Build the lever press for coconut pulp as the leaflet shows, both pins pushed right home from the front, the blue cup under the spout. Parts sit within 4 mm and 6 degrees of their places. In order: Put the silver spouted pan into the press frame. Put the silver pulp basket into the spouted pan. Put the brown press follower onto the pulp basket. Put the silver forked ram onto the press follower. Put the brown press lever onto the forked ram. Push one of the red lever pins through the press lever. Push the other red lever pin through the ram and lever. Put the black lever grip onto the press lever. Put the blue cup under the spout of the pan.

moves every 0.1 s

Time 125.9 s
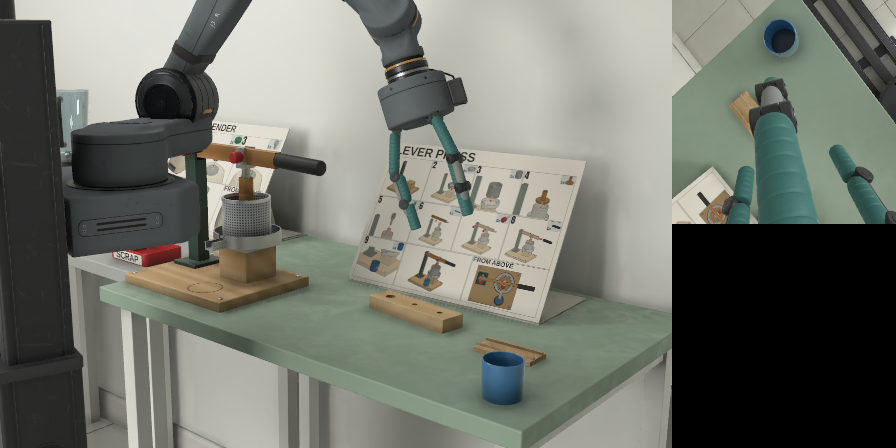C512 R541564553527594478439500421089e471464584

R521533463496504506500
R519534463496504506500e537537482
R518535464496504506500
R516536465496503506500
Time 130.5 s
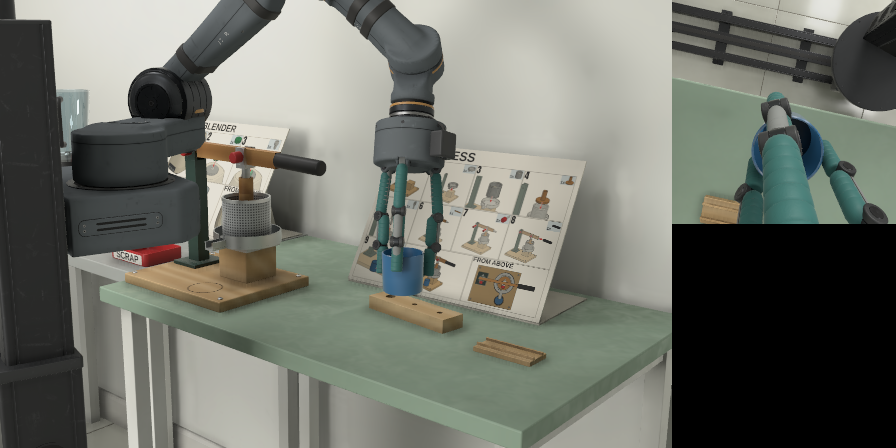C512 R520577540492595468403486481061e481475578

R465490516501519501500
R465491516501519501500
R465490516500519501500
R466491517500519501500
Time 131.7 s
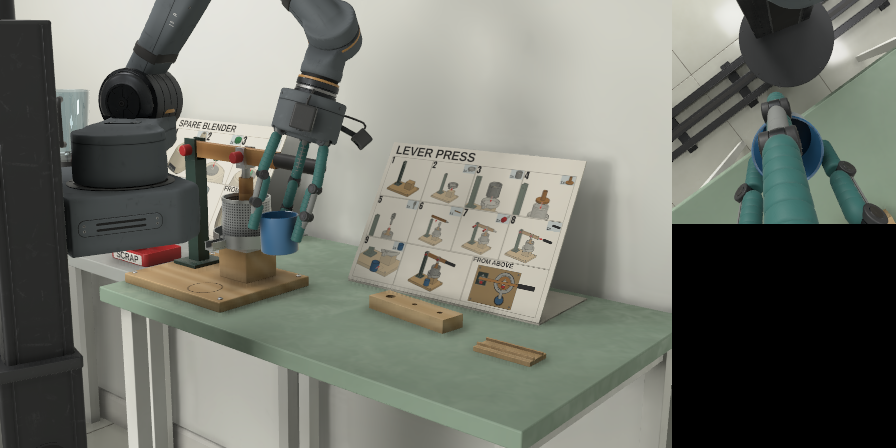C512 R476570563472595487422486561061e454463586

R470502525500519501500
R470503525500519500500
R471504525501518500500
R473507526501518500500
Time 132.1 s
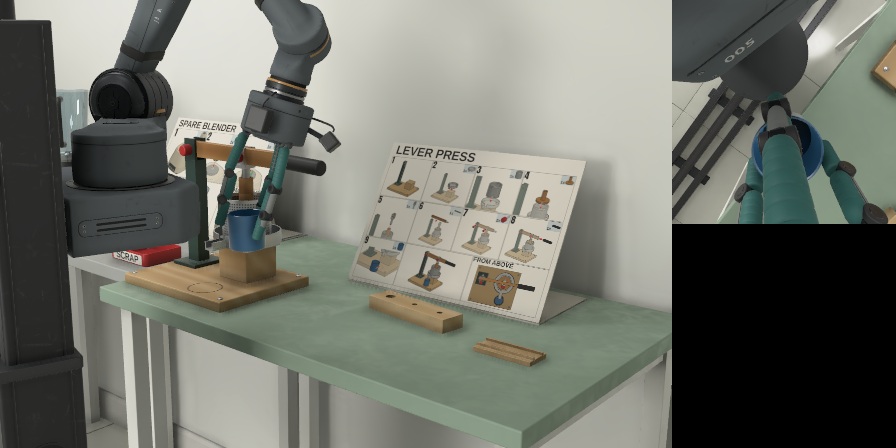C512 R463571574470595495442486580061e446460589

R474509527501518501500
R475510528501518501500
R477511528500519500500
R478513529500519500500
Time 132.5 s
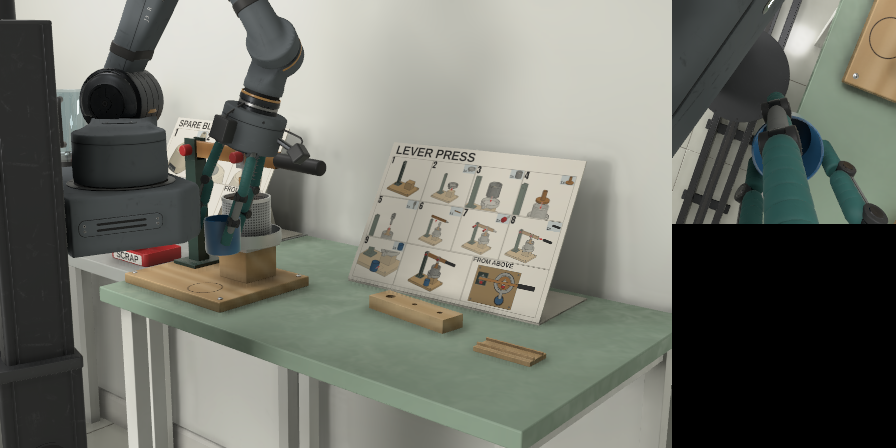C512 R452576586469595504467486593061e440460590

R480515529501518500500
R482516529501518500500e494505501
R484517529501518500500e493507500
R484518530501518499500e497508502
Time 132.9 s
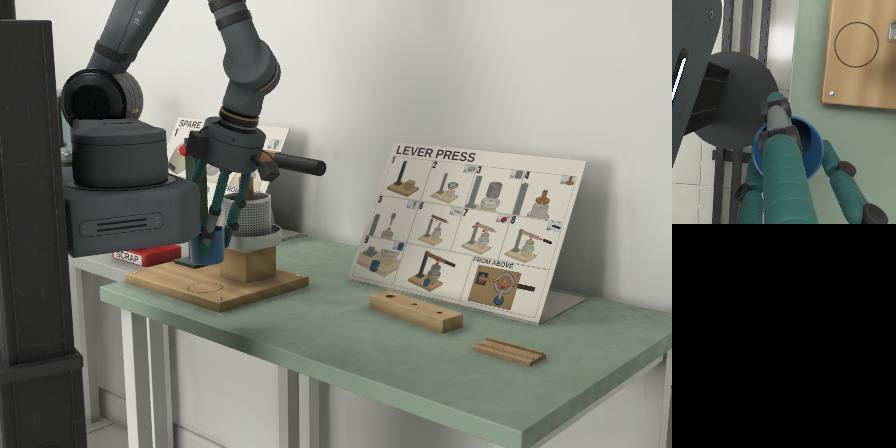C512 R444584599471595513494485599061e438462591

R485519530501519499500e498508503
R486520531501519500500e499510505
R485520533501518500500
R484522537501517499500
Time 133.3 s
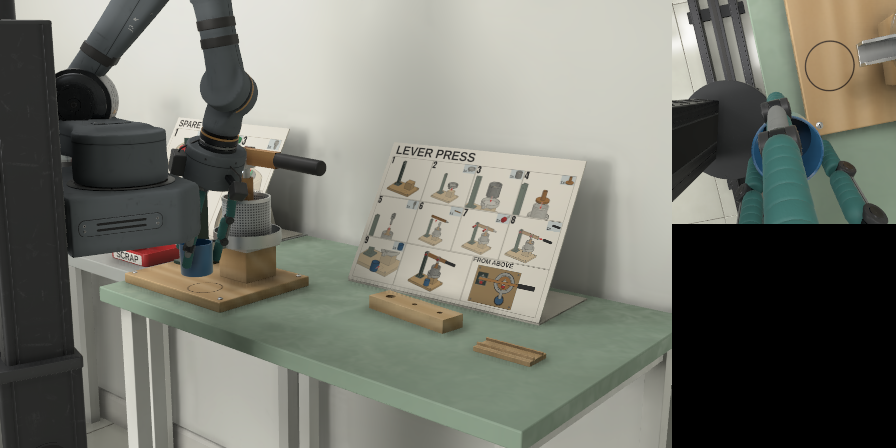C512 R437593613476595520521485597061e438466595

R485524541501515499500
R490524543501510499500e500520529
R497522543501506499500e505520534
R507515535e511515529
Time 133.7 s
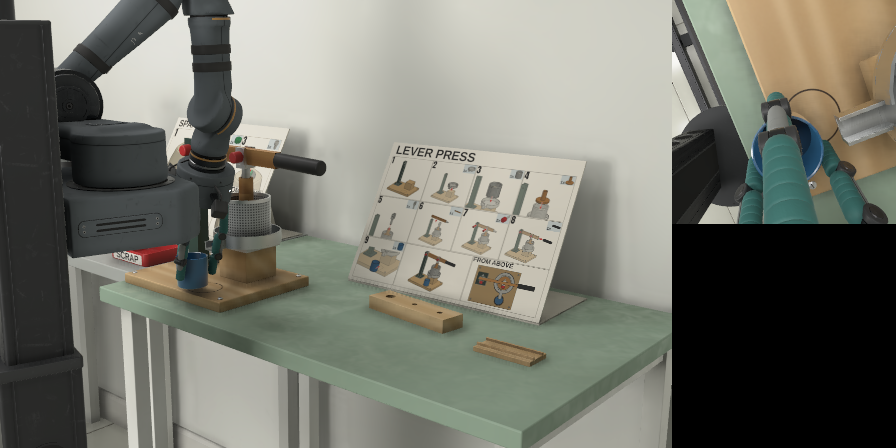C512 R433604631479595522535486593061e439475608

R514506525e512508519
R512501513
hold
hold
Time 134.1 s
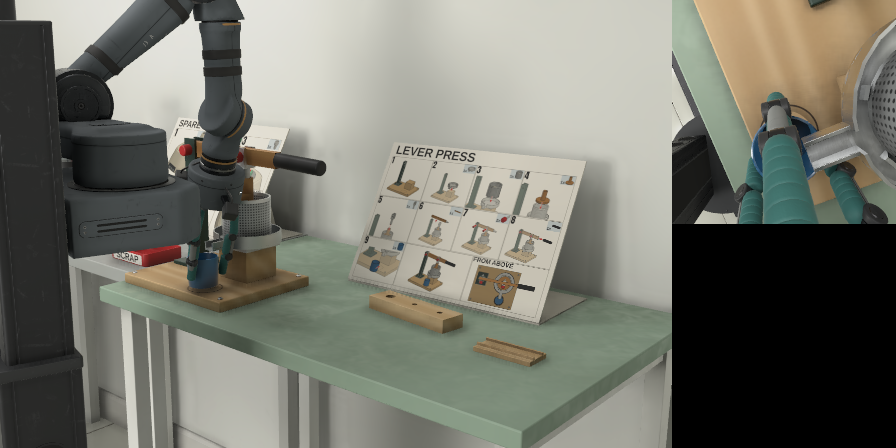C512 R436604635480595524535484592061e442477613

hold
hold
R502501501
R503503501499500501500
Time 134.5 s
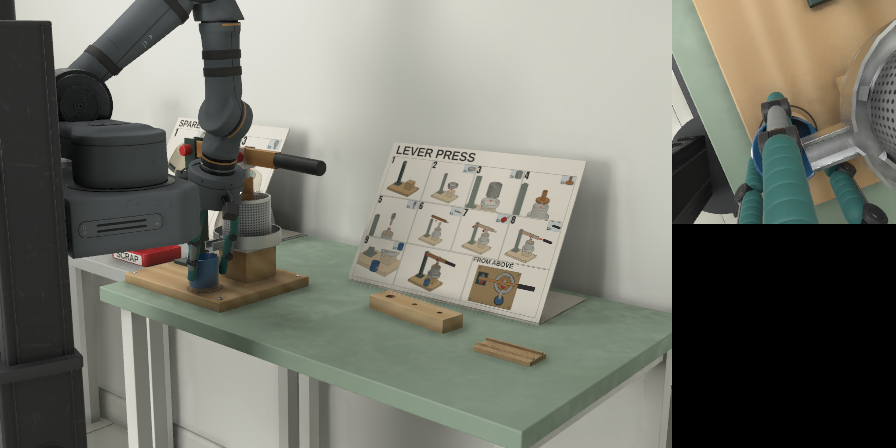C512 R437605636480595524535484593061e442477613

R502504501
R501504501
R500504500
R500499500
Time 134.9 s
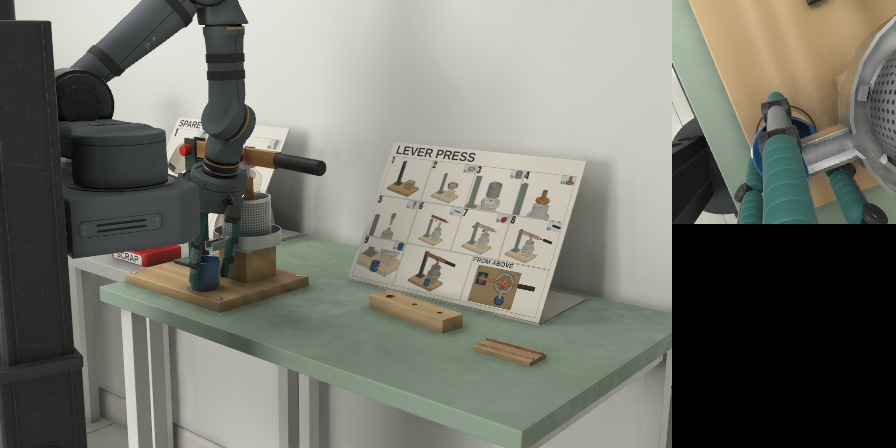C512 R437606636479595523535485593060e444478614

R500499500500500500490
R500500500500500500500
hold
hold
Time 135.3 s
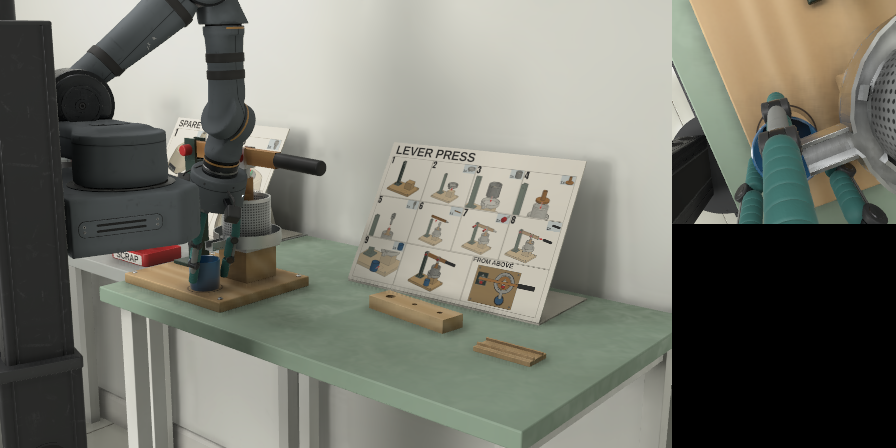C512 R437606636479595523535485593060e444478614

hold
R500500501500500500522
hold
R500500500
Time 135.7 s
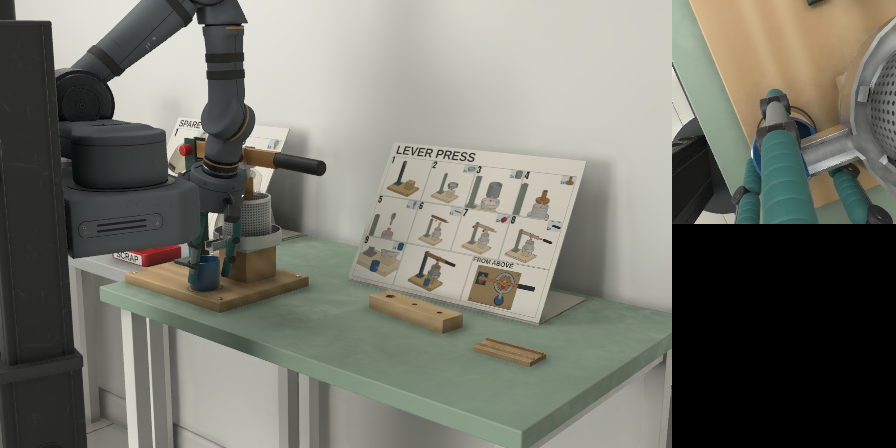C512 R437606636479595523535485593070e444478614

hold
hold
hold
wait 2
R503488497
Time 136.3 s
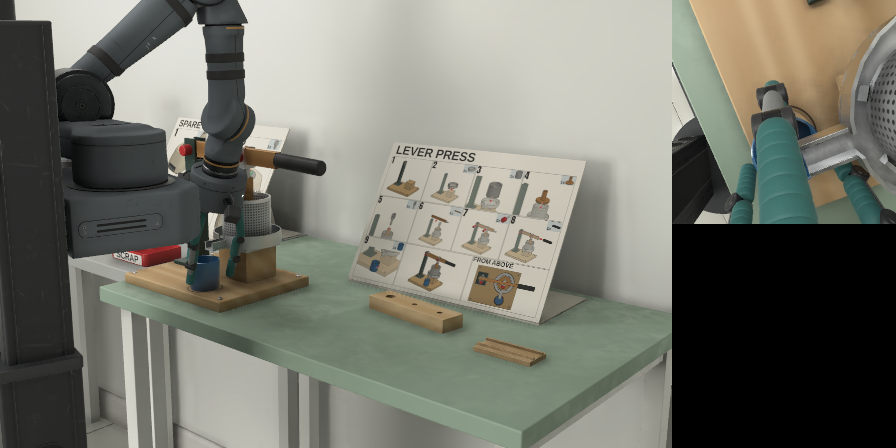C512 R437606636479595523535485593082e444478614

R505476494
R506473494
R505477495
R502487497
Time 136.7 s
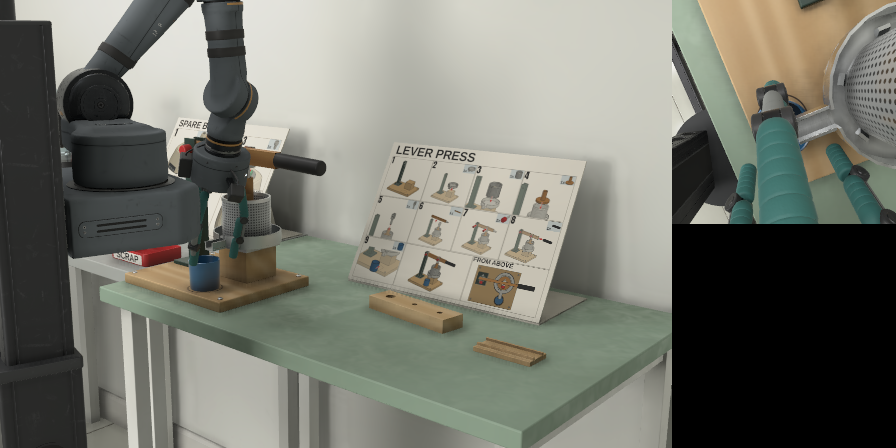C512 R439596634480595523535485593082e443468611

Re499498498
hold
hold
R506493490
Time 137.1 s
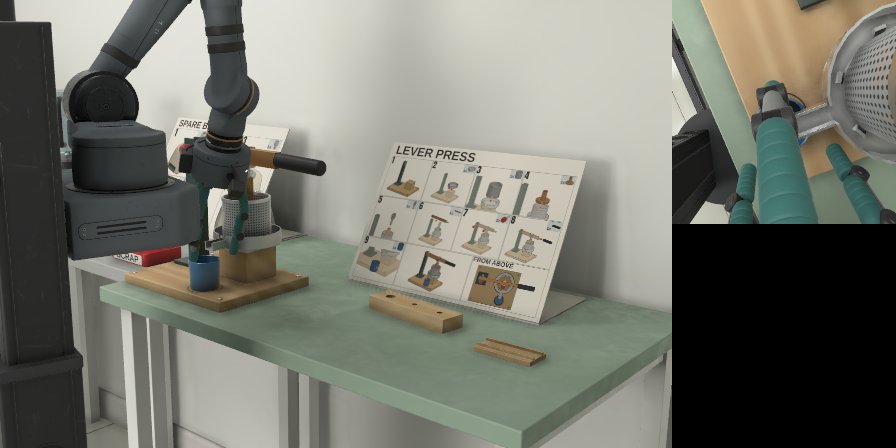C512 R439595633479595523535485593082e442467610

R513486480500499500500
R521483471500496500500
R527484466500492500500e502494477
R532486464499489500500e501499479
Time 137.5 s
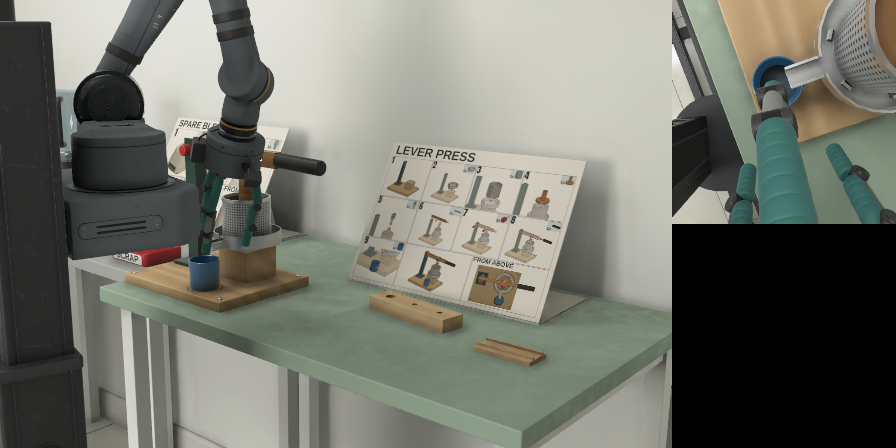C512 R448588622478595523529484594082e442464601

R532487461498487499500e509501484
R533489461498486499500e515501487
R535490462499485500500e522501488
R534490462499485500500
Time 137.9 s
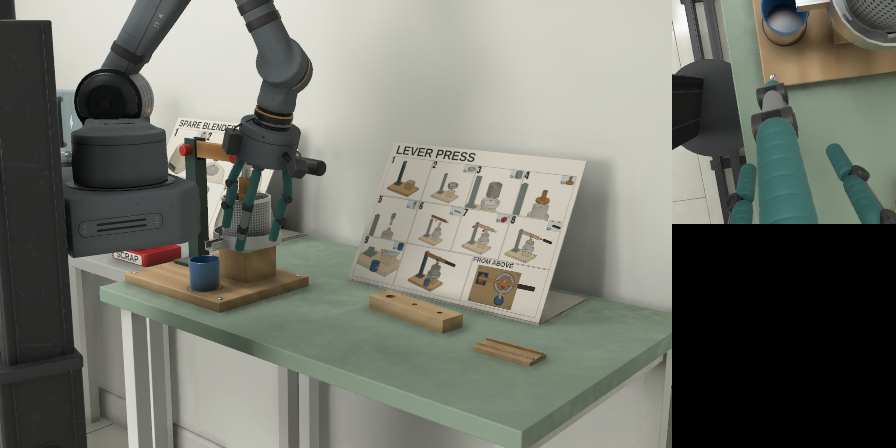C512 R462582606475595517509485598082e448464595

R535490462499485500500
R535491463499485501500
R535493463499486501500
R534497463500487501500
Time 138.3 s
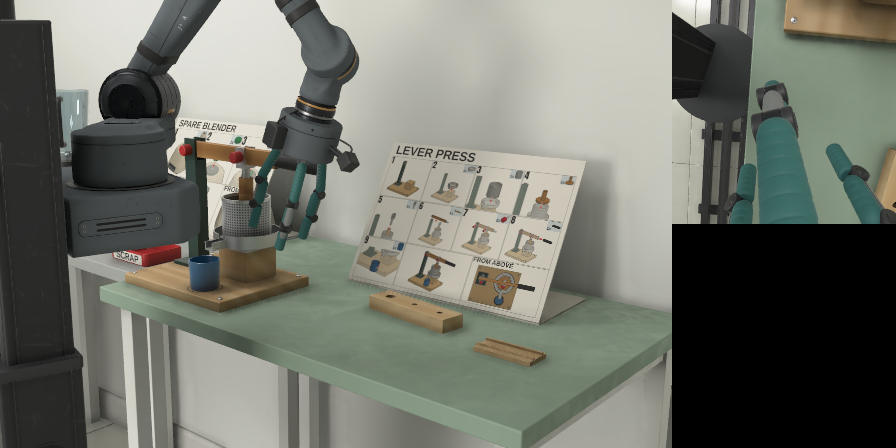C512 R478578590471595510488485598082e460465590

R532502466500489500500
R524508475500493500500
R514512485
R506509493
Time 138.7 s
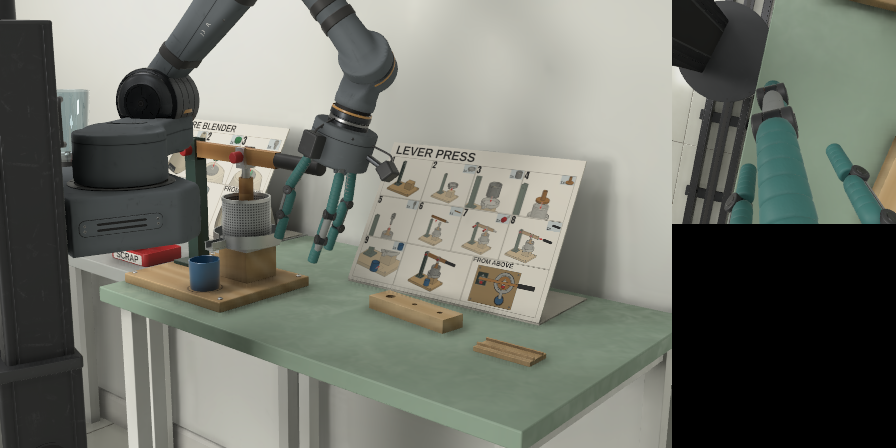C512 R488581579469595508477485596082e471470584

hold
R500500500
hold
hold
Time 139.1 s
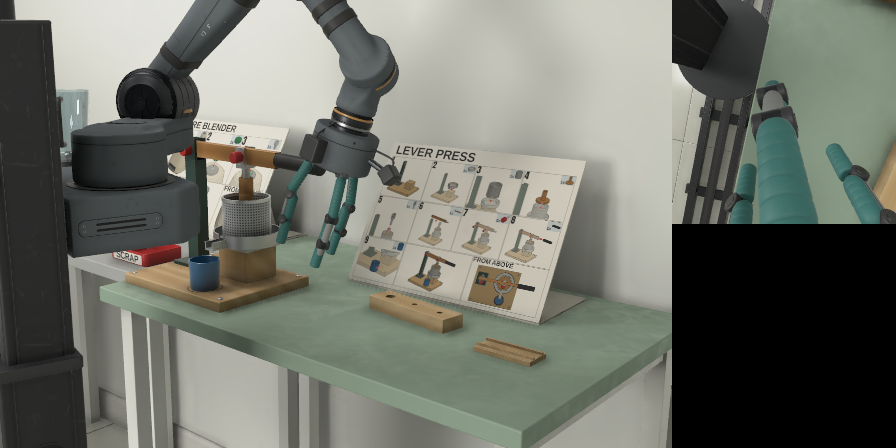C512 R489582579470595508477485596082e472470584

hold
hold
hold
hold
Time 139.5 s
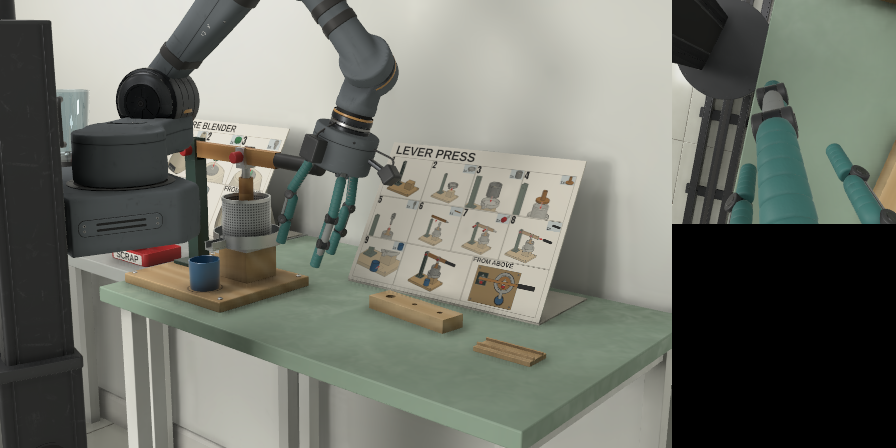C512 R489582579470595508477485596082e472470584

hold
hold
hold
hold
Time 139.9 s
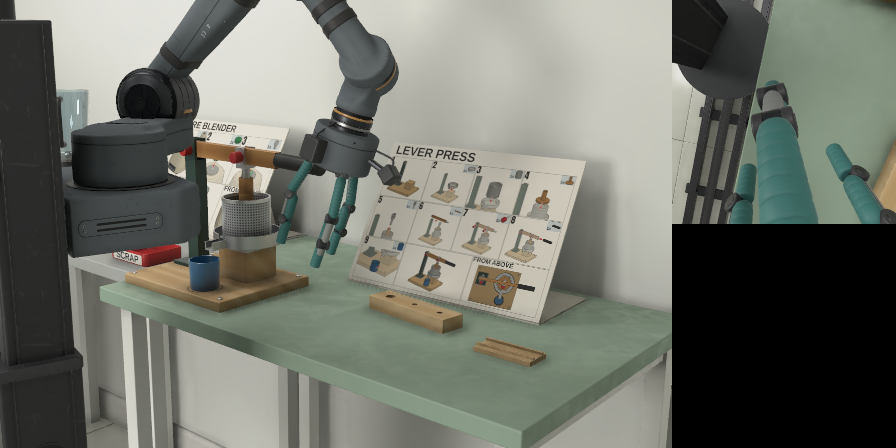C512 R489582579470595508477485596082e472470584

done
